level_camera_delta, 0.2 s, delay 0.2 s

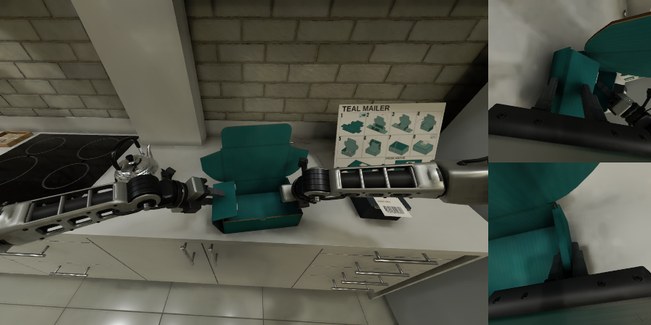R 159 474 350, -5 89 45, 99 -1 12, 9. L -90 423 313, 60 67 43, 71 -70 9, 41. Base. Head 0 41. Camera 1324, 0 66 75, 100 0 0

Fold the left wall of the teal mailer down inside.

R498500499499499501497 L522514503497500531499 B500500500
